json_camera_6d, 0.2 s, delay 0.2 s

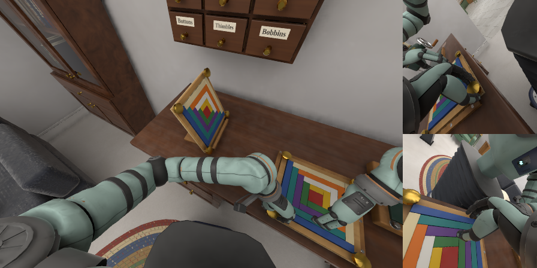R 334 218 361, 5 59 81, -88 42 -25, 41, tips 13 12 104, 20 66 105, 6 66 105. L 216 236 407, 10 60 79, -86 -35 37, 27, tips 12 -20 104, 20 -60 105, 6 -61 105. Base. Head 11 41. Camera 516, -5 -58 -81
{"right": {"position": [0.334, 0.218, 0.361], "rotation": [0.481, 0.695, -0.535, -0.875, 0.416, -0.246], "gripper": 0.041, "thumb": [0.013, 0.012, 0.104], "index": [0.020, 0.066, 0.105], "middle": [0.006, 0.066, 0.105]}, "left": {"position": [0.216, 0.236, 0.407], "rotation": [-0.503, 0.718, -0.481, -0.859, -0.353, 0.371], "gripper": 0.027, "thumb": [0.012, -0.020, 0.104], "index": [0.020, -0.060, 0.105], "middle": [0.006, -0.061, 0.105]}, "base": [0.000, 0.000, 0.000], "head": [0.199, 0.722]}

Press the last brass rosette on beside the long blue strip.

{"right": {"position": [0.334, 0.218, 0.361], "rotation": [0.480, 0.695, -0.535, -0.876, 0.416, -0.247], "gripper": 0.041, "thumb": [0.013, 0.013, 0.104], "index": [0.020, 0.066, 0.105], "middle": [0.006, 0.066, 0.105]}, "left": {"position": [0.216, 0.239, 0.410], "rotation": [-0.503, 0.717, -0.482, -0.859, -0.353, 0.371], "gripper": 0.012, "thumb": [0.014, -0.034, 0.101], "index": [0.019, -0.052, 0.104], "middle": [0.005, -0.054, 0.103]}, "base": [0.000, 0.000, 0.000], "head": [0.198, 0.722]}
